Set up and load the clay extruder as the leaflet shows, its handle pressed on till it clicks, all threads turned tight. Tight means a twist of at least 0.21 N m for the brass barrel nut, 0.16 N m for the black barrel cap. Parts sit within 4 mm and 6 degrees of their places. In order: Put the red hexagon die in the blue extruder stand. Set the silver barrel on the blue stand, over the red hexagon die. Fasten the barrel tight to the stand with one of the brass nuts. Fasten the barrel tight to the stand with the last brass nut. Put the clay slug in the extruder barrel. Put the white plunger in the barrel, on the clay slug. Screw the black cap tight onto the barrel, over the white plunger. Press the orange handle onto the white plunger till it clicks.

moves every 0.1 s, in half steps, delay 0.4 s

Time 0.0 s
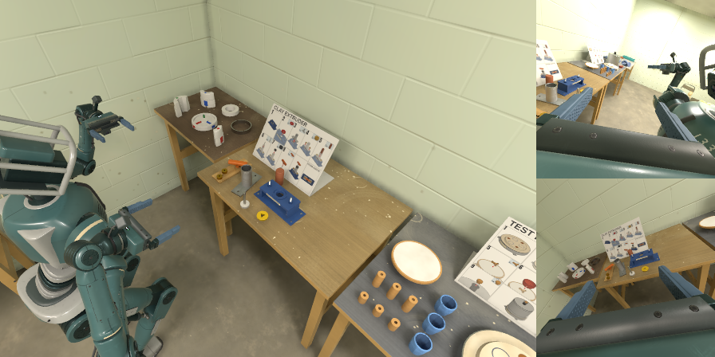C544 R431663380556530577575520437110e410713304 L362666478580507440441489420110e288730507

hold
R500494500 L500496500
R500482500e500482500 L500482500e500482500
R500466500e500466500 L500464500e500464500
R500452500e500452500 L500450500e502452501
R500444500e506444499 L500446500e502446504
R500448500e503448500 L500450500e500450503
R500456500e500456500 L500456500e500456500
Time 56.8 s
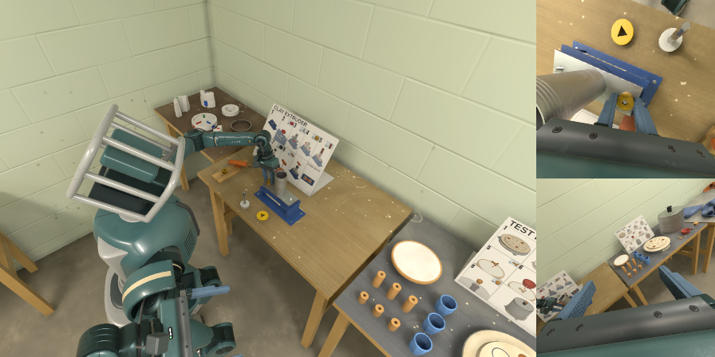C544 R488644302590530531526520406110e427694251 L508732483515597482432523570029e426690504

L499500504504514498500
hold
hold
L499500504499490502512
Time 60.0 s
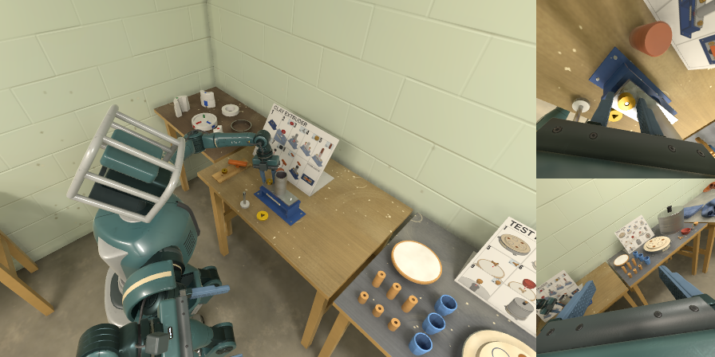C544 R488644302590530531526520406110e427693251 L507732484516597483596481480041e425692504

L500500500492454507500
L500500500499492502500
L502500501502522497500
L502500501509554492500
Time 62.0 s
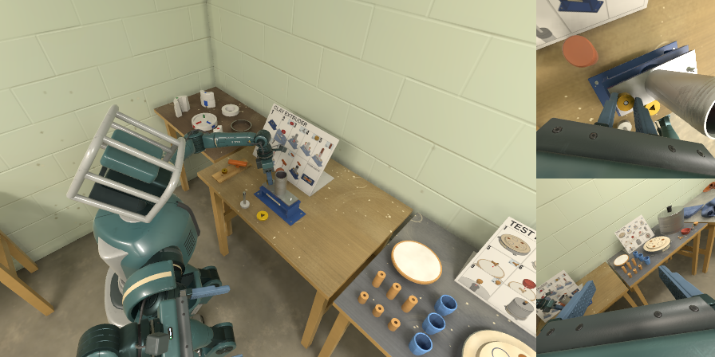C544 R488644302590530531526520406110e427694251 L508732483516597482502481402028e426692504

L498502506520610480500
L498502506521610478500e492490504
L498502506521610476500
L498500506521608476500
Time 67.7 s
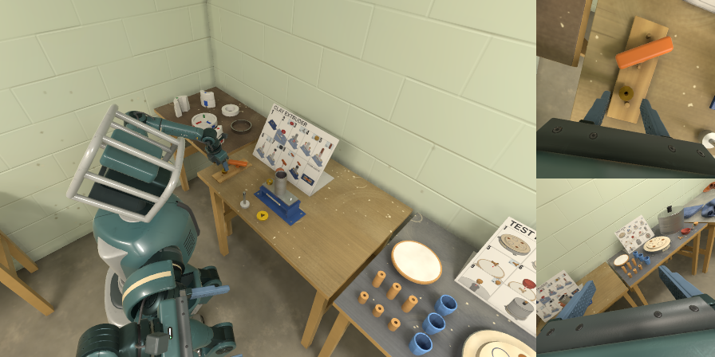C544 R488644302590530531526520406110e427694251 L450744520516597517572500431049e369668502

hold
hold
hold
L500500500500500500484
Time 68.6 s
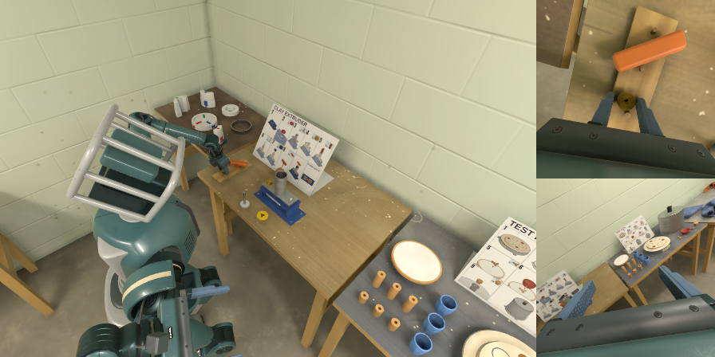C544 R488644302590530531526520406110e427694251 L451752521516597517572500431037e372670503

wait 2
L500480500
L501460498
L510442490500496500500
L522434481497490500500
L544426468497482500500
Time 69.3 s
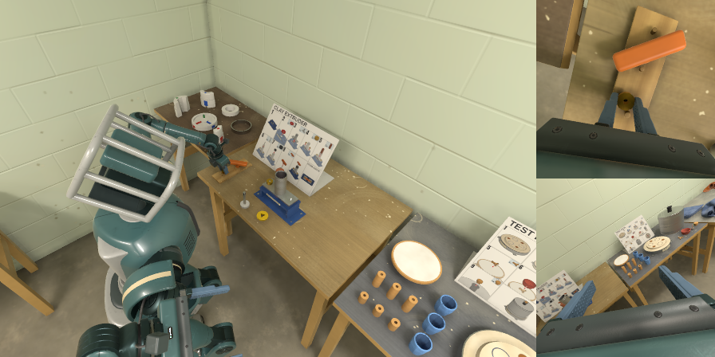C544 R488644302590530531526520406110e427694251 L451751521516597517572500431027e372670503

L560422453497476500500
L573422442496470502500
L578424438494464501500
L582430436494460501500e619536521
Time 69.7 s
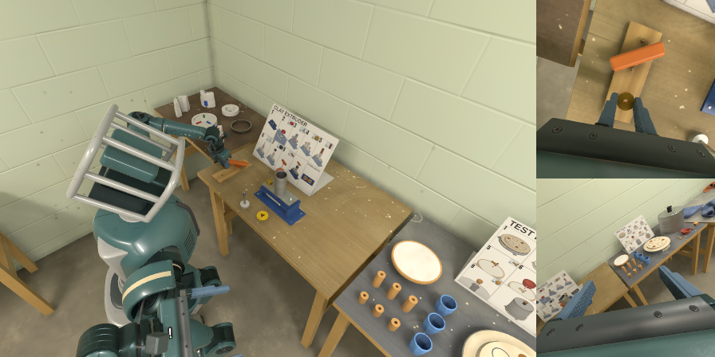C544 R488644302590530531526520406110e427694251 L453741519515597517574500433027e371669503

L583432435496456502500
L584436433498454503500
L584440430496452502500e637492490
L588446428496450502500e632458481
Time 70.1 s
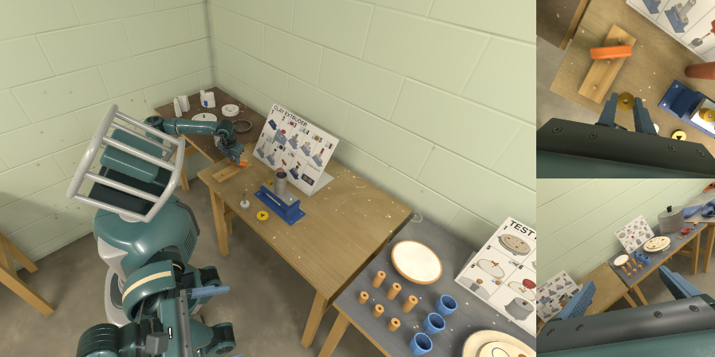C544 R488644302590530531526520406110e427694251 L469723507511598517588498453027e386677508

L589448427499450502500e621432468
L592454426500450503500e611422458
L593462425500450500500e606416444
L596472424502450501500e602420429
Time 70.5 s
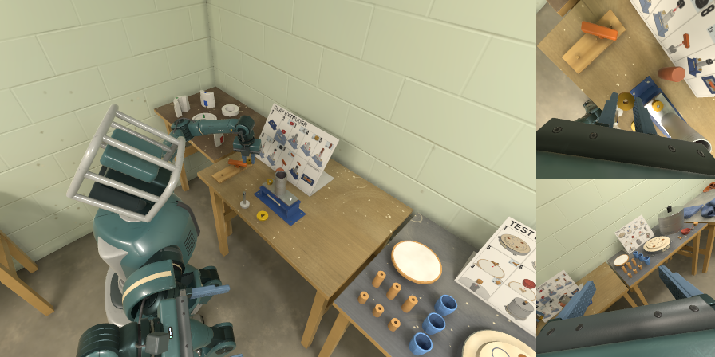C544 R488644302590530531526520406110e427694251 L484711495504598517598499481027e414680509

L597484423503452500500e598422416
L596506424504454501500e595448406
L591530428503458500500e592488406
L578562438503464500500
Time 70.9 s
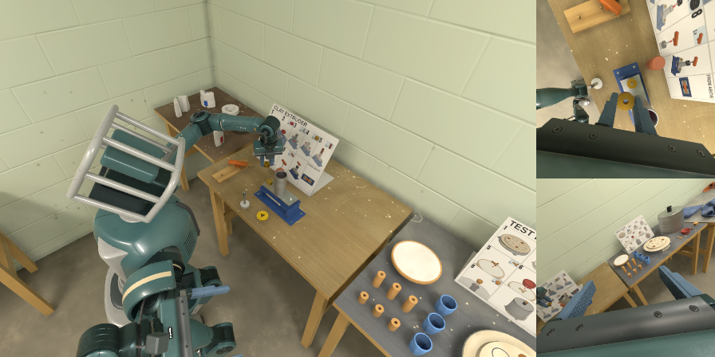C544 R488644302590530531526520406110e427694251 L506701478495598517598502521027e438664500

L560588453503468500500
L537596470503474500500
L519588484503480500500
L509568494502488501500
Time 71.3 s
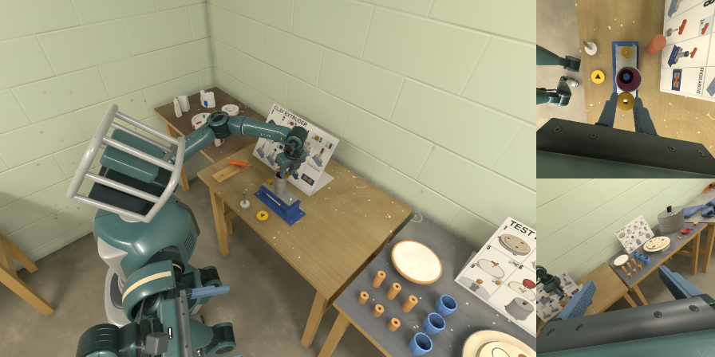C544 R488644302590530531526520406110e427693251 L525704462488598517586501551027e459654481

L504548498500494500500
L501526498500496500500
hold
hold
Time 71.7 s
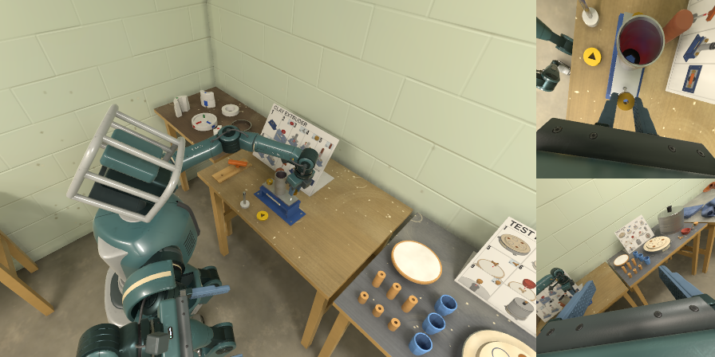C544 R488644302590530531526520406110e427694251 L532722457485597518576500565027e469663471

hold
L490506507
L482512514
L485518514
L495520506
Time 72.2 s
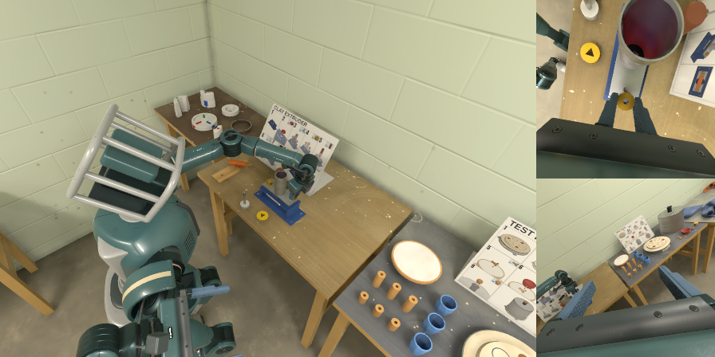C544 R488644302590530531526520406110e427694251 L533726457484597517574500567027e470666470

L499522502
L500520500
hold
L500504500
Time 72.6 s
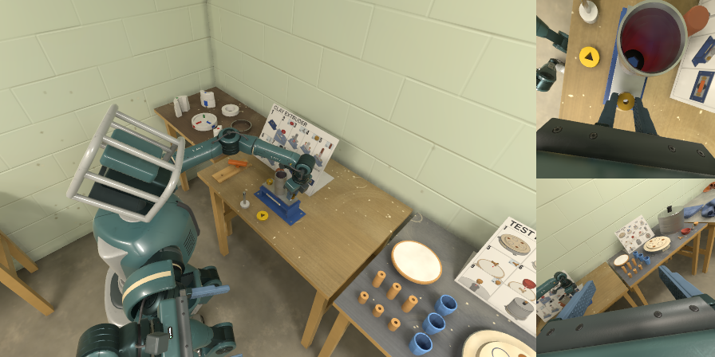C544 R488644302590530531526520406110e427694251 L530728458484597517574500567027e468667474

hold
hold
L502502501499508502507
L502500501498520503500
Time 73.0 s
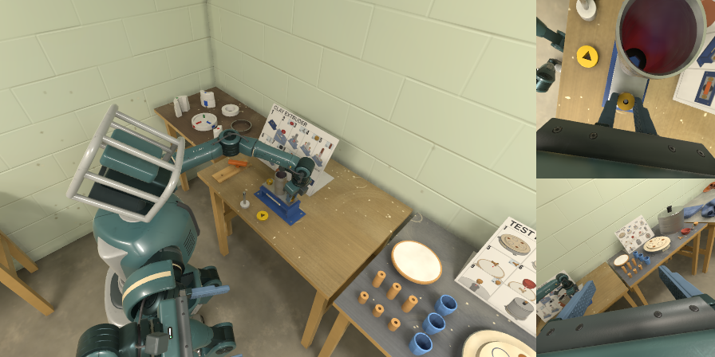C544 R488644302590530531526520406110e427694251 L530732459484597517574500567027e468669473

L502498501494540505500
L502498501490560510500
L500498500486584515500
L502498501484602518500
L502500501482612521500
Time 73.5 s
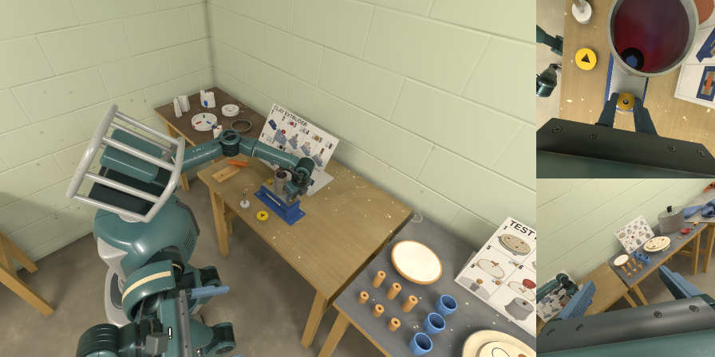C544 R488644302590530531526520406110e427694251 L530732459484597518578501563028e468669473

L502500501483614522500
L502500501484614521500
L502500501483616520505
L502500501482614521500
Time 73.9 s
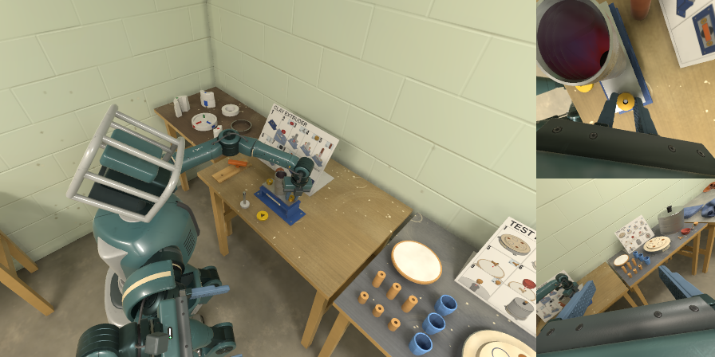C544 R488644302590530531526520406110e427694251 L530732459485597517599515502029e468669474

L502500501484614521500
L502500501484614521500
L500500500483616520500
L500500500482614521500
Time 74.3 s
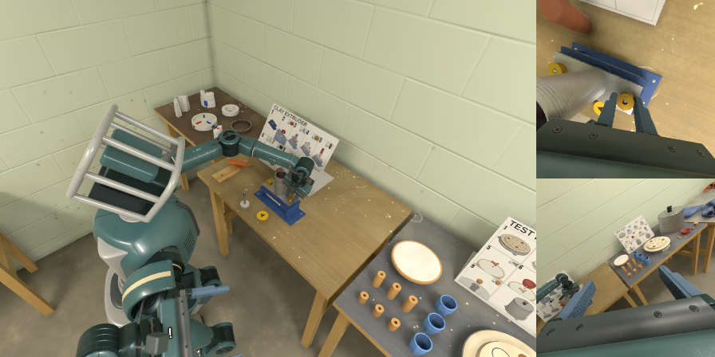C544 R488644302590530531526520406110e427694251 L530732459485597517566523428029e468670474

L500500500483614520500
L500500500483614520500
L500500500482614521500
L502500501482612521500
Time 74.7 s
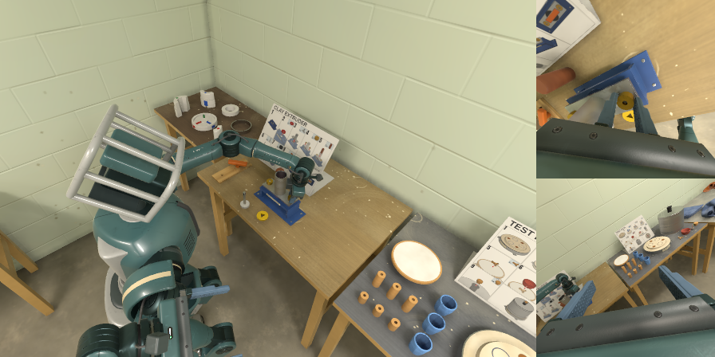C544 R488644302590530531526520406110e427694251 L530732459485597518489516402029e468670474

L502502501483614520500
L502500501482614521500
L502500501482614521500
L502500501482614521500
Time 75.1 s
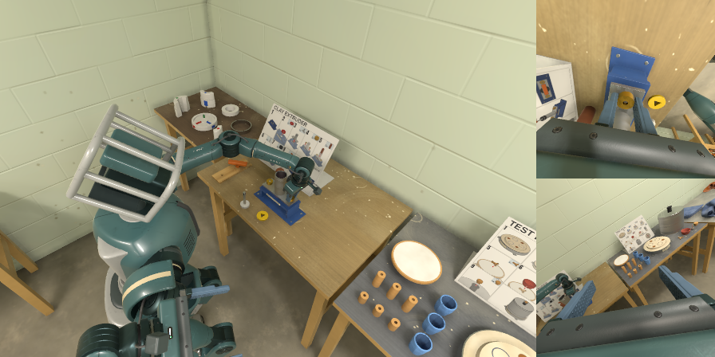C544 R488644302590530531526520406110e427694251 L530732459484597518420498440028e468670474

L502500501482614521500
L502500501484614521500
L502502501484614521500
L500502500484614521500
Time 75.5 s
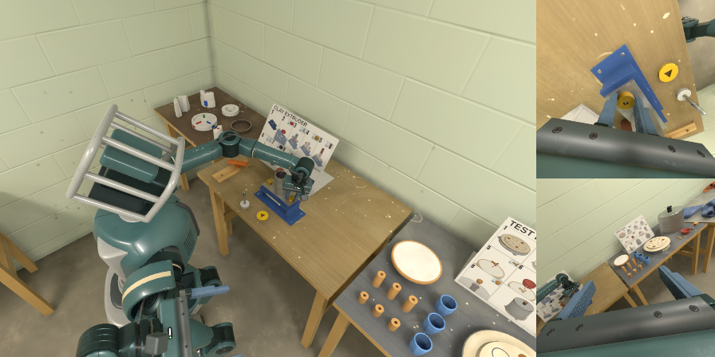C544 R488644302590530531526520406110e427694251 L530732459485597517403482518029e468671474

L500502500483610520500
L500500500485592516500
L500500500490570513500
L500500500494540508500
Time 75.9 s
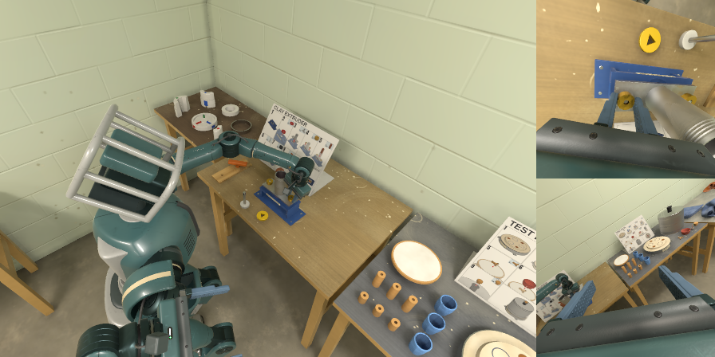C544 R488644302590530531526520406110e427694251 L530732459485597517450477584029e468671474

hold
hold
hold
L500502500501490498512
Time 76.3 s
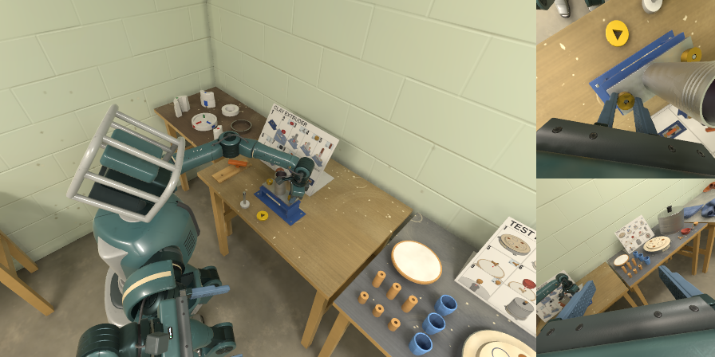C544 R488644302590530531526520406110e427694251 L530732459485597518509483598029e468671474

L500502500504478495500
L500500500507454490500
L500498500511428488500
L500500500515406484500e502490497
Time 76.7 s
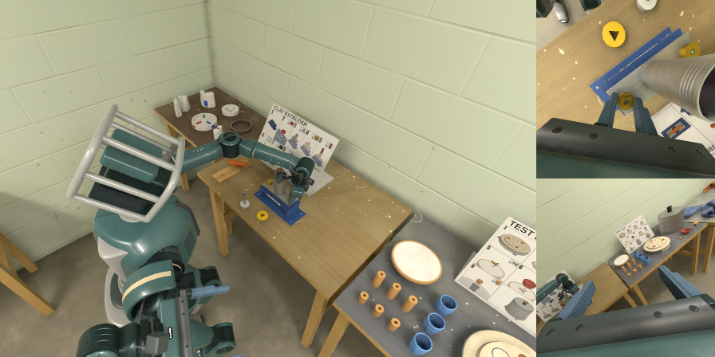C544 R488644302590530531526520406110e427694251 L530732459484597517511484598029e468671474

L500500500516394482500
L502500501517390480500
L500500500517388480500
L500500500517386480500
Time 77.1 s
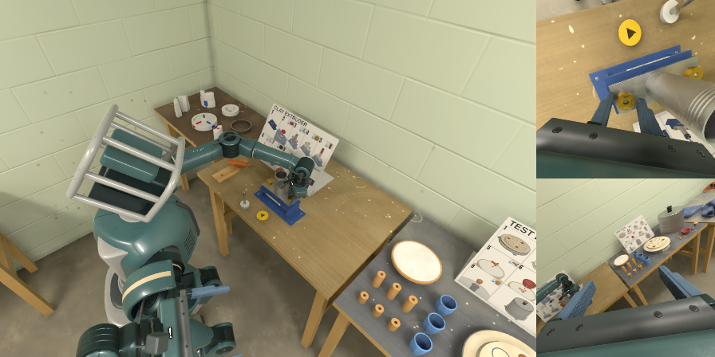C544 R488644302590530531526520406110e427694251 L530732459484597517471479593040e468671474

L499500502517386480500
L500500500518386479500
L500500500518386479500
L500500500517386480500
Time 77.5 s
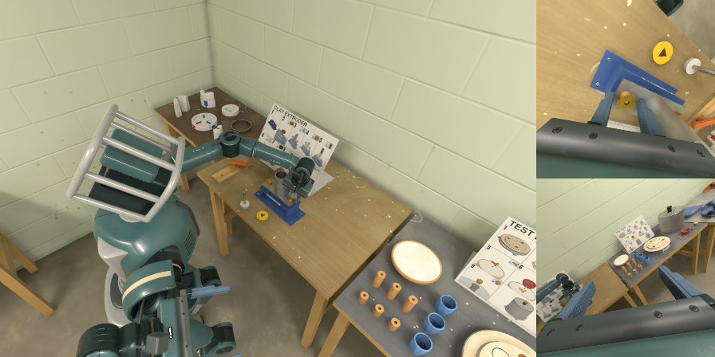C544 R488644302590530531526520406110e427694251 L530732459484597518412478542040e468670474

L500500500517386480500
L500500500517386480500
L500500500517386480500
L500500500517386480500
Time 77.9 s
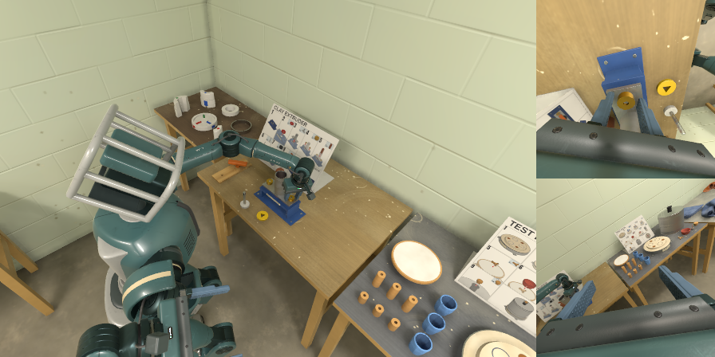C544 R488644302590530531526520406110e427694251 L530732459485597518408492462040e468670474

L500500500518388479500
L500500500518388479500
L500500500517386480500
L500500500517386480500
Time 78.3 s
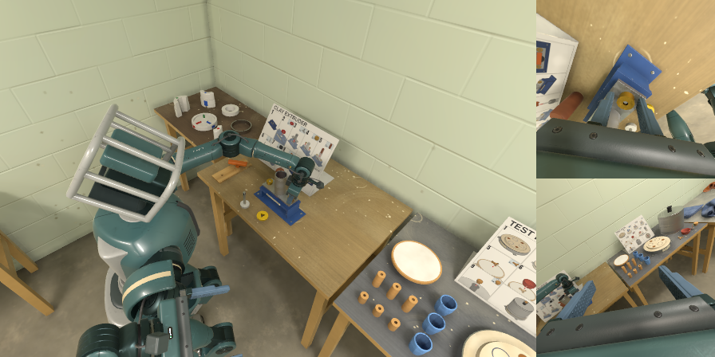C544 R488644302590530531526520406110e427694251 L530732459484597517456509411040e468670474

L500500500517386480500
L500500500517386480500
L500500500517386480500
L500500500517388480500e501494498
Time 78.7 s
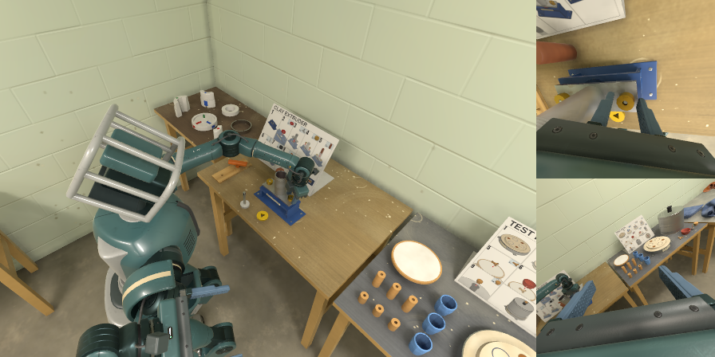C544 R488644302590530531526520406110e427694251 L530732459484597517545522414040e468670474

L500500500517388480500
L500500500517386480500
L500500500517390480485
L500500500512420487500
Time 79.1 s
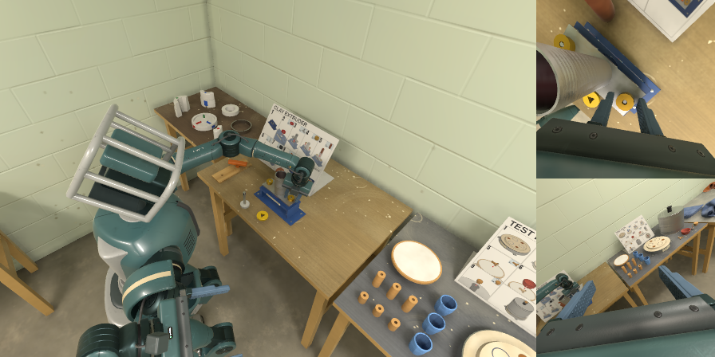C544 R488644302590530531526520406110e427694251 L530732459484597517595519477040e468670474

L500500500508456493500
L500500500501492498500
L502500501498522503500
L502500501491554508500
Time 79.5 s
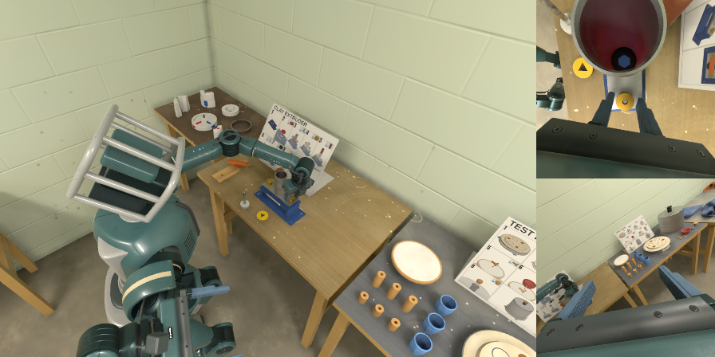C544 R488644302590530531526520406110e428694251 L530732459485597518585504552034e468669474

L502500501488578513496
L500500500484598518500
L502500501483608520500
L502500501483612522500
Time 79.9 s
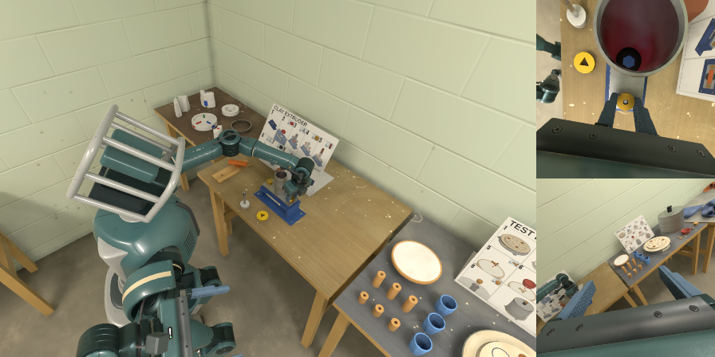C544 R488644302590530531526520406110e428694251 L530732459485597518585504552028e468669474

L500500500484610521500
L500500500484610521500
L500500500483612520500
L500500500483612520500
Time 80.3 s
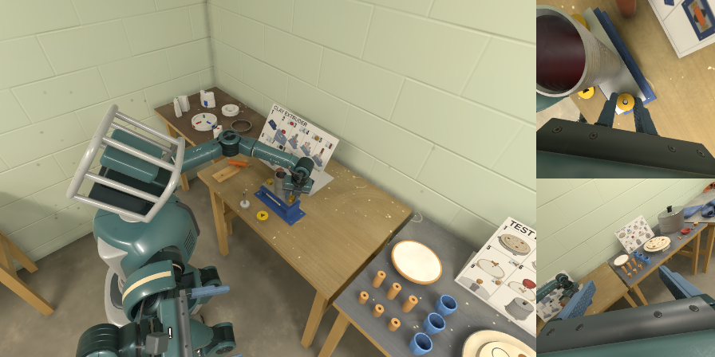C544 R488644302590530531526520406110e428694251 L530732459485597517597518485029e468670474

L500500500483610520500
L500502500484610521500
L500502500484610521500
L500500500483610520500
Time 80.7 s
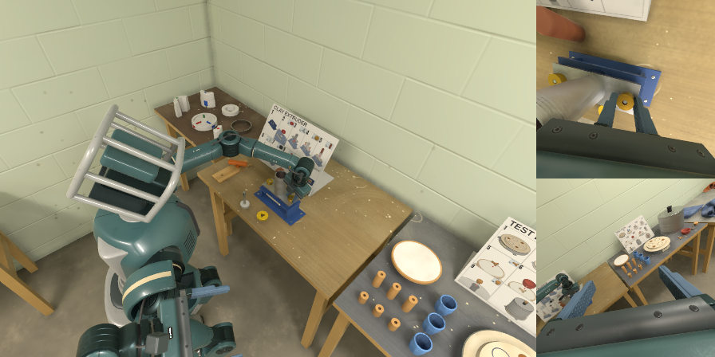C544 R488644302590530531526520406110e428694251 L530732459485597517554523419029e468670474

L500500500483610520500
L500500500483610520500
L500500500483612520500
L502502501483610520500
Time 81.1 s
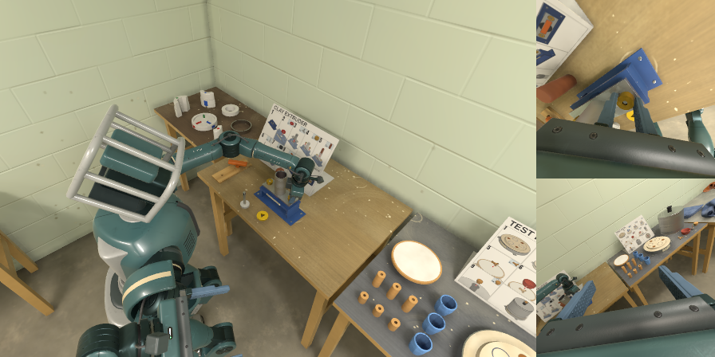C544 R488644302590530531526520406110e428694251 L530732459484597518477514404029e468670474

L502502501483610520500
L502500501482610521500
L500500503482612521500
L502500501482610521500
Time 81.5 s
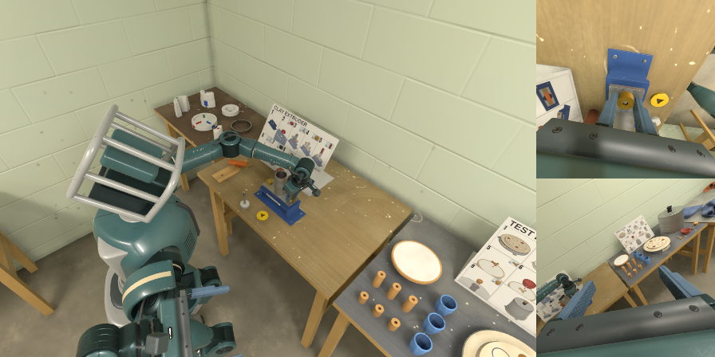C544 R488644302590530531526520406110e428694251 L530732459485597518415496448028e468671474

L502500501484610521500
L502500501484610521500
L502500501484612521500
L502500501483610520500
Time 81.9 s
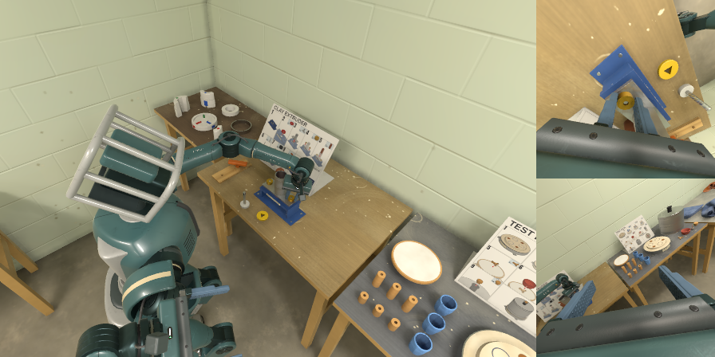C544 R488644302590530531526520406110e427694251 L530732459485597517405481525029e468671474

L502500501484608518500
L502500501486590515500
L502500501490570513500
L500500500494540508500
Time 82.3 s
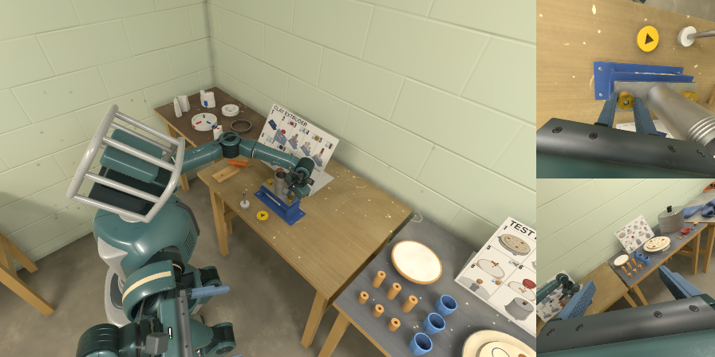C544 R488644302590530531526520406110e428694251 L530732459484597517454477586029e468671474

hold
hold
hold
L502500501501490498512
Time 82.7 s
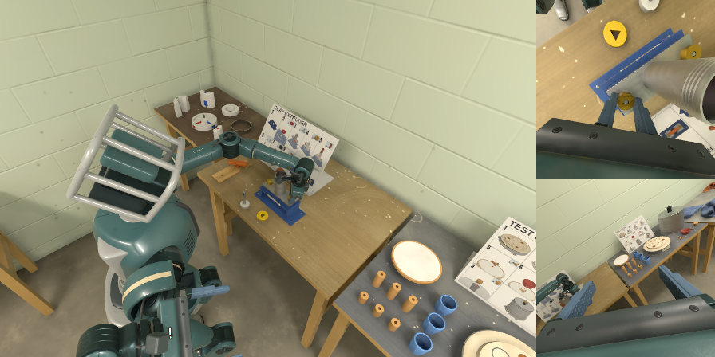C544 R488644302590530531526520406110e428694251 L530732459484597518513484598029e468672474

L502500501504478495500e501492498
L500500500507452490500
L500500500511430488500
L500500500515408484500
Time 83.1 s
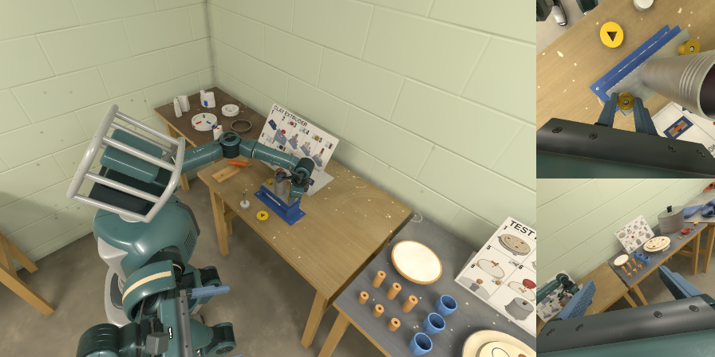C544 R488644302590530531526520406110e428694251 L530732459484597518515485598028e468672474

L500500500516394482500
L500500500517388480500
L500500500517386480500
L500500500518386479500
